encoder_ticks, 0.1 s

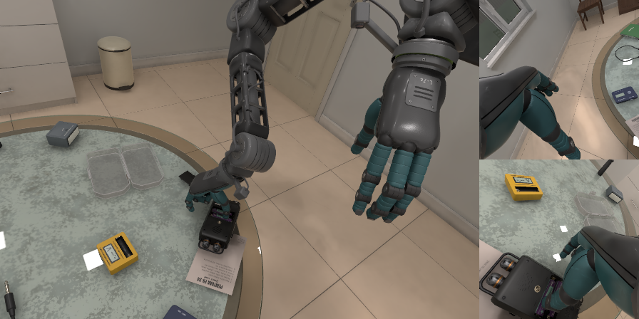R joints 10 48 -55 101 12 -80 118, 373 -312 38, -7 16 -98, 42 -89 -17, 51, tips 15 2 124, 15 92 125, 6 44 74, -10 40 66. L joints 103 3 -107 114 70 -97 138, 384 -59 379, 0 -1 -100, -89 -45 0, 96, tips 15 12 123, 21 -106 124, 4 -106 125, -13 -107 122. Torso joints 505. Camera 720 -44 620, -64 -39 -67, -63 76 16
2162,2599,1422,3197,2184,1138,3396,51,15,2,124,15,92,125,6,44,74,-10,40,66,3216,2078,831,3344,2843,944,3621,96,15,12,123,21,-106,124,4,-106,125,-13,-107,122,505

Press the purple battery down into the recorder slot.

2161,2595,1420,3196,2176,1134,3400,47,16,6,125,16,93,125,6,44,74,-10,40,66,3216,2079,831,3344,2843,944,3621,96,15,12,123,21,-106,124,4,-106,125,-13,-107,122,505
